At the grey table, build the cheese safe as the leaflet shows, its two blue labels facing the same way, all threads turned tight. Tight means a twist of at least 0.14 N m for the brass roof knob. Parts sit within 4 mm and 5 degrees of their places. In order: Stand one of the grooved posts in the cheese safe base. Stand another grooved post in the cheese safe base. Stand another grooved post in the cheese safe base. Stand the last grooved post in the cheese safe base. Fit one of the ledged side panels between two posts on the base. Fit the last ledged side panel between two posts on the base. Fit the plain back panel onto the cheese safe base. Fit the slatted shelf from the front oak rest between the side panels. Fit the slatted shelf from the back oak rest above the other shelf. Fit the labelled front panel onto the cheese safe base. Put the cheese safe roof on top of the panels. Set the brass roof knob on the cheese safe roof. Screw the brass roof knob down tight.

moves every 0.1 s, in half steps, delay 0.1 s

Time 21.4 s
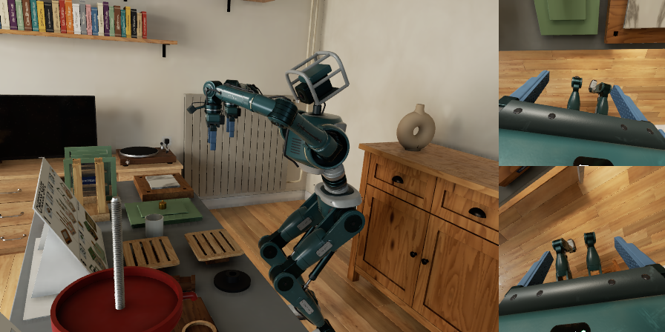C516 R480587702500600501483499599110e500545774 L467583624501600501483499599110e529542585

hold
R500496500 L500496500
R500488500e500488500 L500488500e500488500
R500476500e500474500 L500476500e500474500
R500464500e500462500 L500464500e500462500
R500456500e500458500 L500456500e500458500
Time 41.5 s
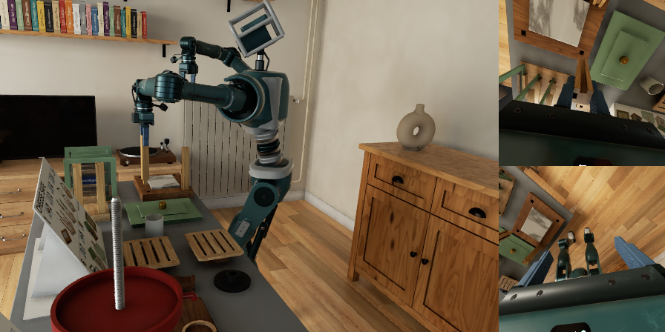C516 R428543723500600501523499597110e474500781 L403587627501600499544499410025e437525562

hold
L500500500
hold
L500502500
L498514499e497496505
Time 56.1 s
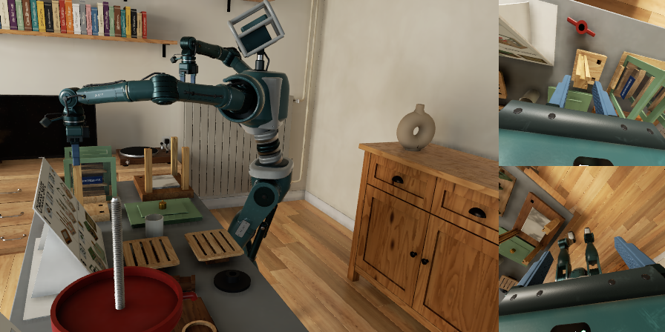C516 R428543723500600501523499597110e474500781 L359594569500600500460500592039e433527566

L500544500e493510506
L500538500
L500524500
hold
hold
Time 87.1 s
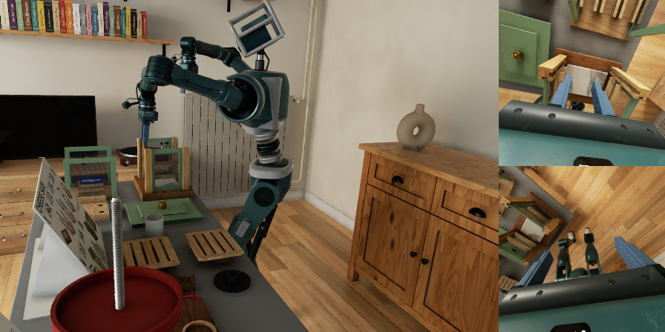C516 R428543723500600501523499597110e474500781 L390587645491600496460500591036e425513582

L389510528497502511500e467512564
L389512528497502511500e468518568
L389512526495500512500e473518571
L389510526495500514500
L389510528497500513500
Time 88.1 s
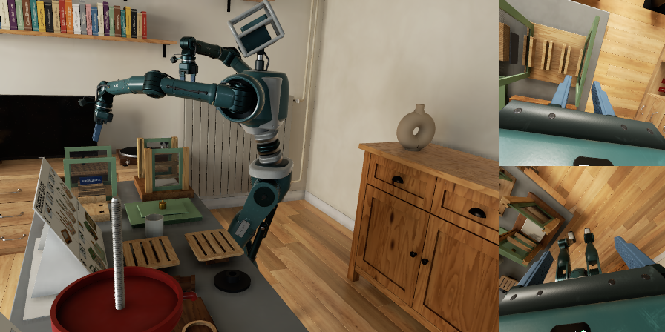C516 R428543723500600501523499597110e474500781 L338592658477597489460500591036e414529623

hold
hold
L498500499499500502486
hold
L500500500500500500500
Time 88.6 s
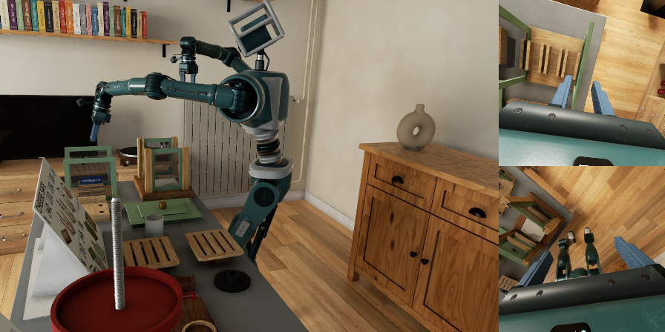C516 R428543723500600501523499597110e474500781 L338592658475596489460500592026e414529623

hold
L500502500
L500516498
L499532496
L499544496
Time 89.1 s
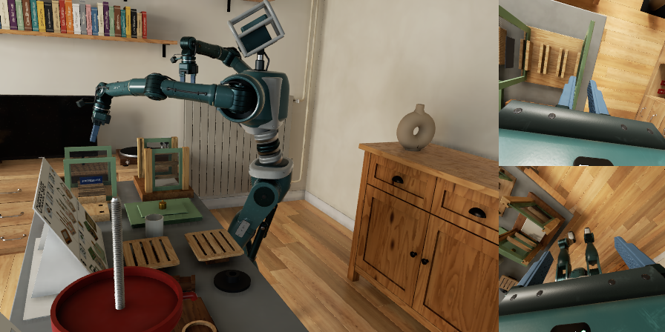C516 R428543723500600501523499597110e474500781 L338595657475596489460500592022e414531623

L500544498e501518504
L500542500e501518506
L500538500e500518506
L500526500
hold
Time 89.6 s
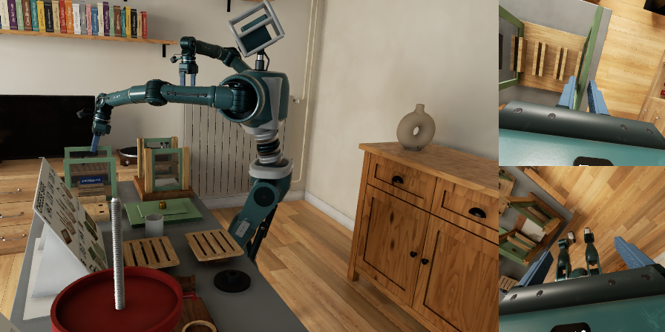C516 R428543723500600501523499597110e474500781 L338605657475596489460500591022e414536625

hold
L500498500500500500478
hold
hold
hold
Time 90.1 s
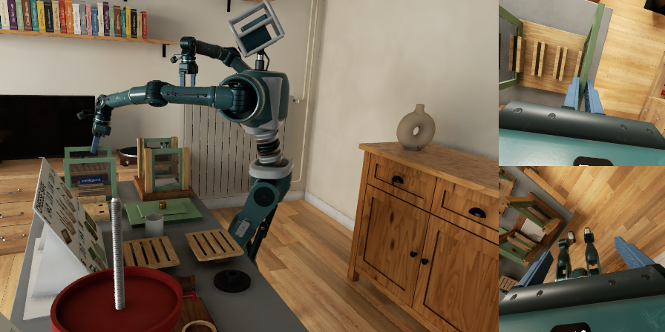C516 R428543723500600501523499597110e474500781 L338605657475596489460500591007e414536625

hold
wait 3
L500476500
L502450500
L508430498500506502500
L518430498500514500500
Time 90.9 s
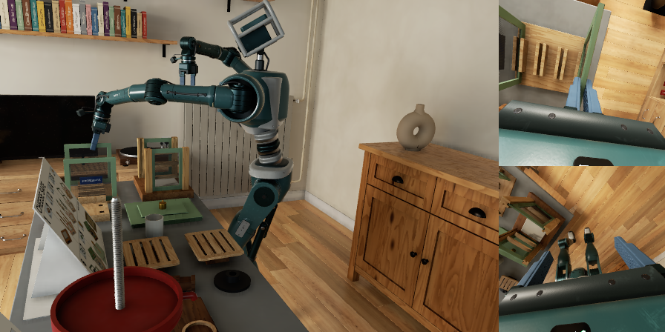C516 R428543723500600501523499597110e474500781 L338599657475596489460500592007e414530622

L530438495500524500500
L542450494500532498500e512444433
L547454490500538500500e511450431
L549454490500540498500e516458434
L551456491500540498500
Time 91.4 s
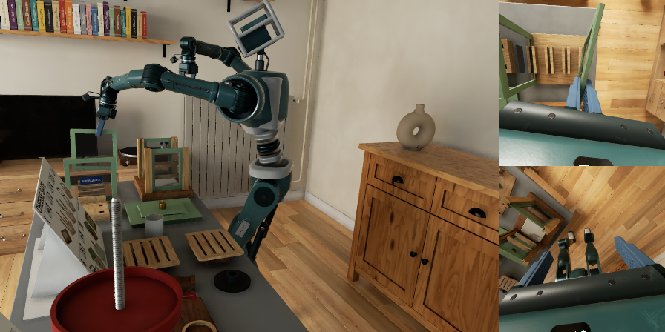C516 R428543723500600501523499597110e474500781 L347584655472596496486500599007e416517605

L552456493498538499500
L549456492498540500500
L549454492500540500500
L551456491500540498500
L551454491500538498500
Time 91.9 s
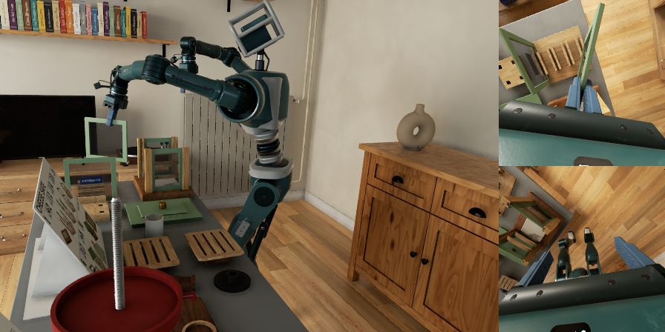C516 R428543723500600501523499597110e474500781 L360572653472596506522500598007e422511590

L549456492500538498500
L549454492500538500500
L551456491500540500500e526484463
L551454491500540498500
L551454491500540498500
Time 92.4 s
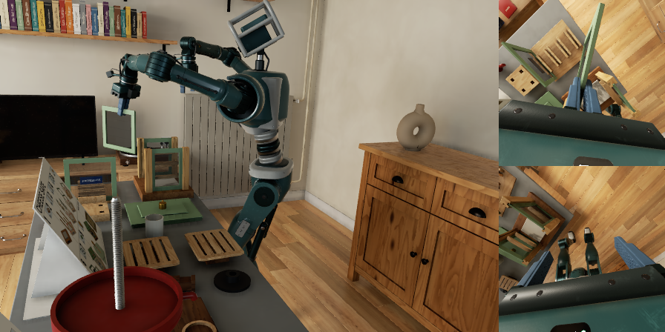C516 R428543723500600501523499597110e474500781 L374560651476596515555501584007e428508579

L551456491500538498500
L551462491500538500500
L551468491500538500500
L551478491500538500500
L549488490498538499500
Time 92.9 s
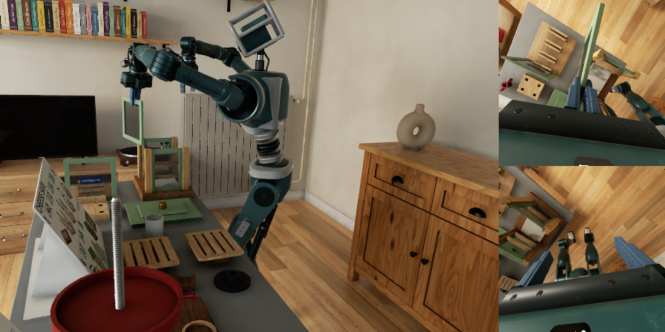C516 R428543723500600501523499597110e474500781 L387550648483596522581501559007e434508571

L541494492500532498500
L532498494500524498500e513502484
L518500498500514500500
hold
hold
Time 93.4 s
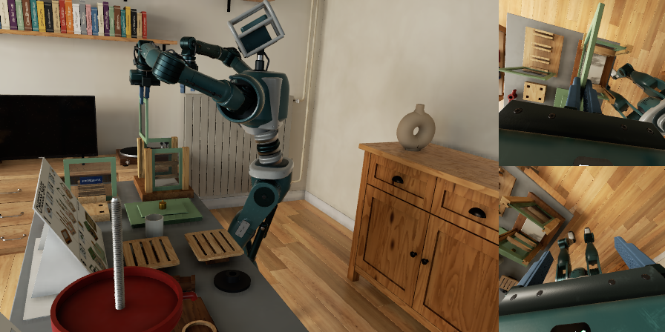C516 R428543723500600501523499597110e474500781 L396549647489596525592501540007e436509568

L500500500
L500502500
L500510500
L500518500502498500500
L500522500
L500520500
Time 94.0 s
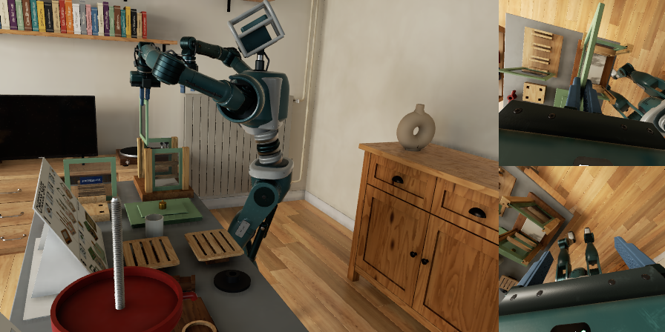C516 R428543723500600501523499597110e474500781 L396551647489596526591500541007e436511567

L500518502
L500516500
L500512500
hold
hold
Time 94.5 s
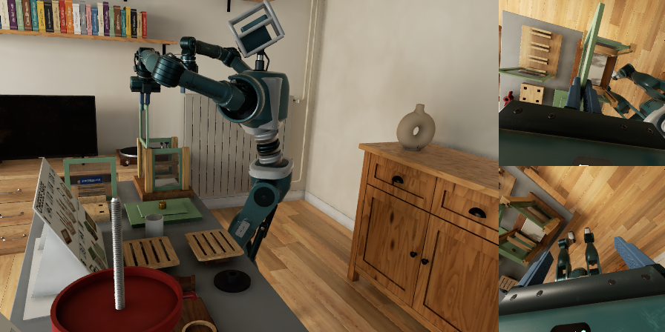C516 R428543723500600501523499597110e474500781 L396555647489596526591500541007e436512567

hold
L500530500
L500562500
L500582498e496524493
L500582500e497520495
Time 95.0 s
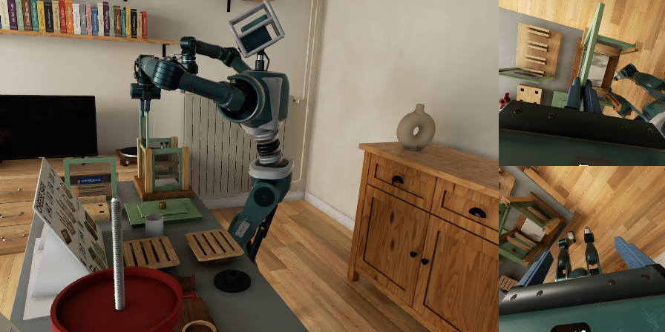C516 R428543723500600501523499597110e474500781 L396566647489596526591500541007e435516566

L502584500
L500582500
L500580500
L500576500
L502564500
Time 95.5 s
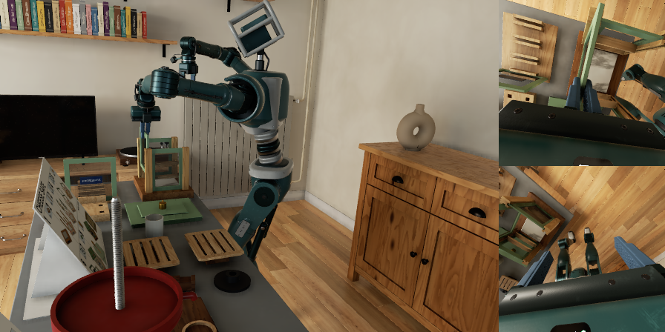C516 R428543723500600501523499597110e474500781 L396587647489596525591500541007e433523566

L500550500
L500540500e496508501
L500532500e495504505
L500518500
hold
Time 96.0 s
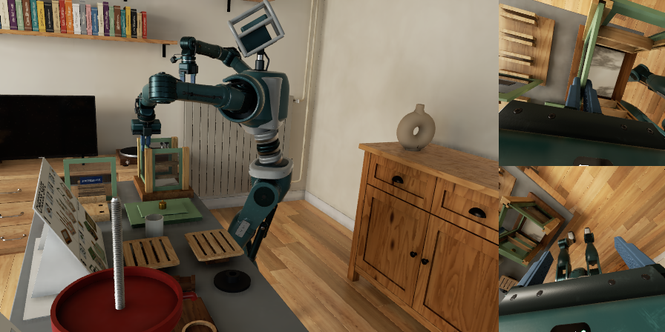C516 R428543723500600501523499597110e474500781 L396597647488596526591500541007e432526567

hold
hold
L500500500500500500511
hold
hold
hold
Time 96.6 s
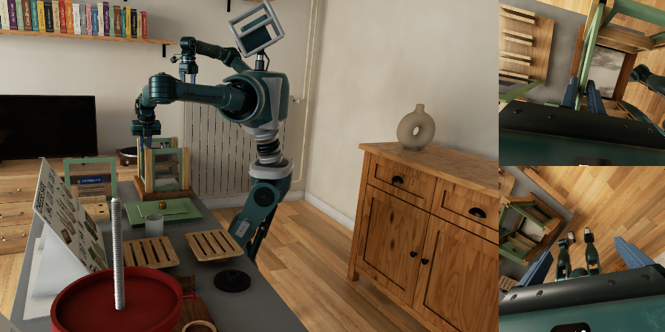C516 R428543723500600501523499597110e474500781 L396597647488596526591500541018e432526567

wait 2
L500472500500500500510
L500444500
L500432500
L500442500
L500464500
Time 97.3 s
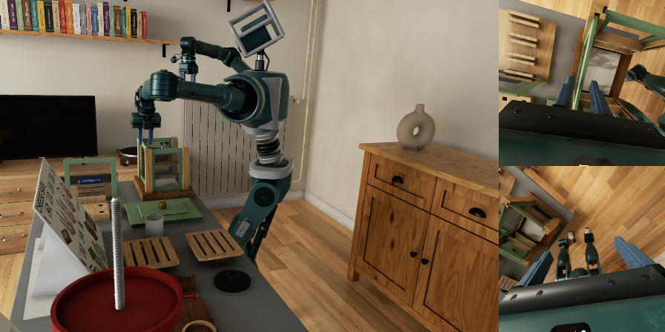C516 R428543723500600501523499597110e474500781 L396587647488596526591500541028e433522566

hold
hold
hold
R500496500e500494500 L500496500e500490502
R500482500e500480500 L500482500e500476502
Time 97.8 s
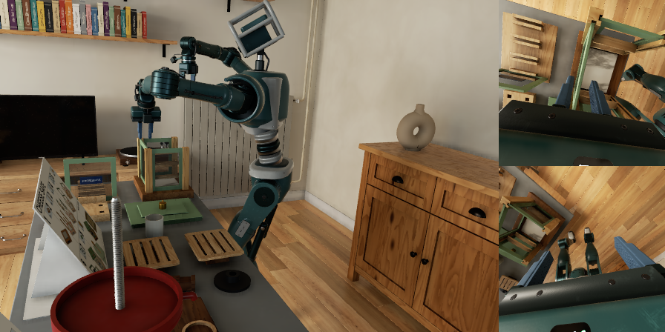C516 R428543723500600501523499597110e474500781 L396584647488596526591500541028e434521566

R500466500e500466500 L500464500e500464500
R500456500e500458500 L500458500e500458500
R500460500e500458500 L500460500e498458500
R500474500e500470500 L500474500e498470500
R500490500 L500490500
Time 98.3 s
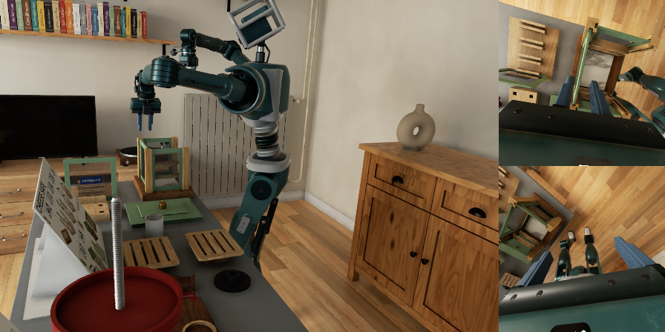C516 R428533723500600501523499597110e474490781 L396574647488596526591500541028e434511566

hold
hold
hold
hold
B498500501
B491500505
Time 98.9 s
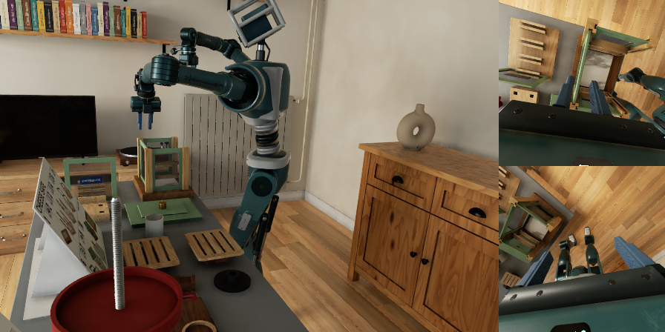C516 R428533723500600501523499597110e474490781 L396574647488596526591500541028e434511566

B479500510
B466500516
B455500522
B446500527
B439500530
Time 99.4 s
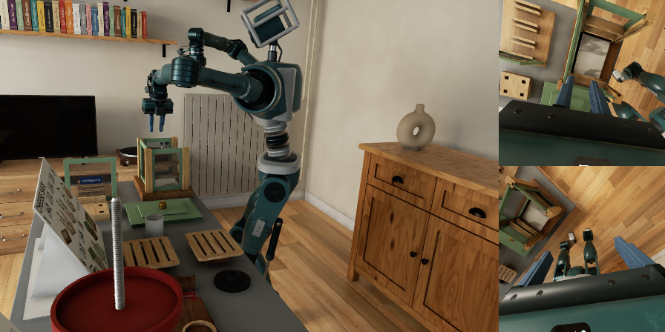C516 R442533713501600501517499599110e485490773 L415574635487596525588500547028e459511556

B435500532
B433499533
B434499533
B437499532
B442499529
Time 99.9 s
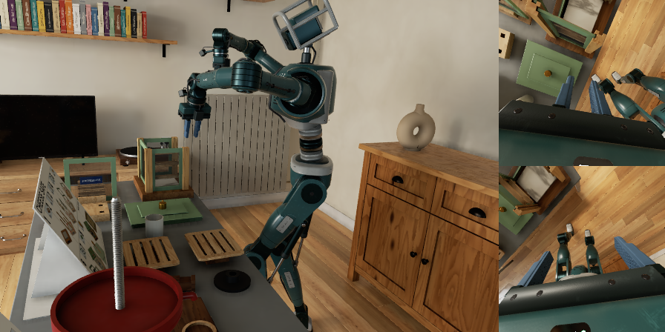C516 R472533697500600501505499600110e507490762 L454574616484596523582500557028e506511543

B450500525
B460500520
B471500515
B483500509
hold
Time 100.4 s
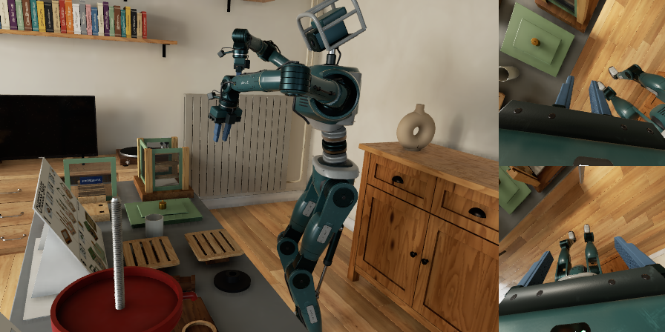C516 R489533689500600501498499600110e519490757 L477574608482596522578500562028e534511539

hold
hold
hold
hold
hold
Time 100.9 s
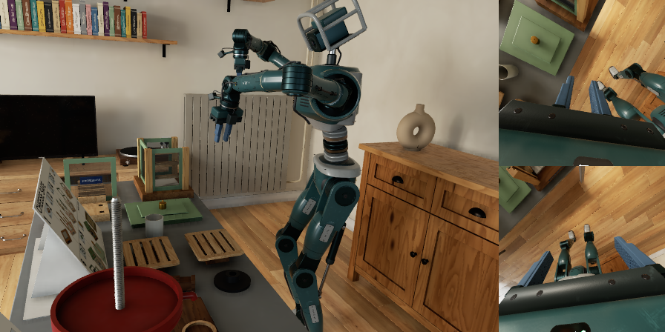C516 R489533689500600501498499600110e519490757 L477574608482596522578500562028e534511539

hold
L484522496499504511506
L471544491497508521500
L462564487495510528500
L455570485492512533500
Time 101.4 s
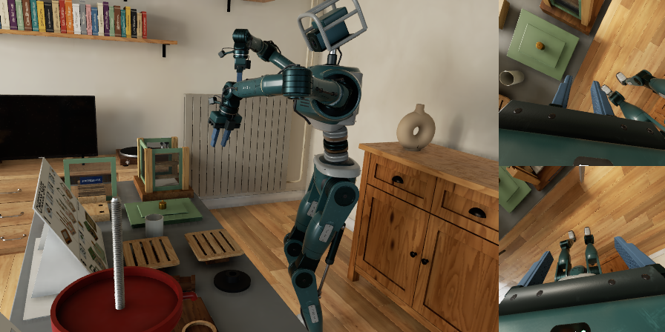C516 R489533689500600501498499600110e519490757 L472582606471593521580511559034e533515538

L450574484490512535500
L452572483491512537500
L456572482491510537500e491536504
L458570482490510535500
L460566481488510536500
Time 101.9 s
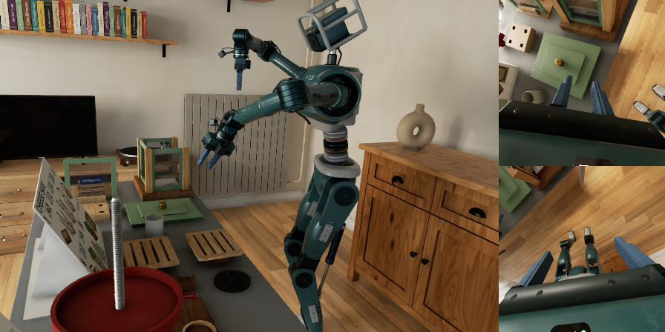C516 R489533689500600501498499600110e519490757 L459601602445582517577542548034e531525539

L463564476487510536500
L468560473487510536500
L476554469487508536500
L492542459487508536500
L511526446487506536500
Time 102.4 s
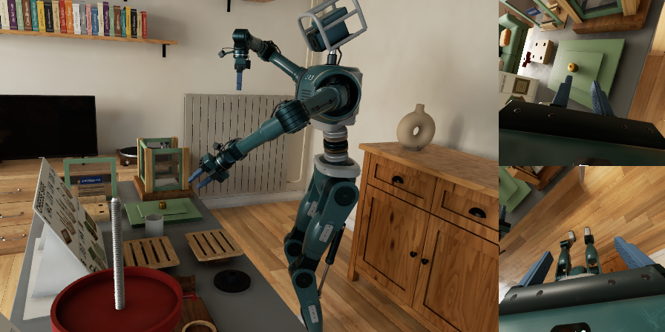C516 R489533689500600501498499600110e519490757 L453616594423563513563570535034e535541538

L538506429486504533500
L558490421487504530500e584500458
L567484415488504528500e589484459
L569490414488504528500e583486469
L571494414487502528500e574482475
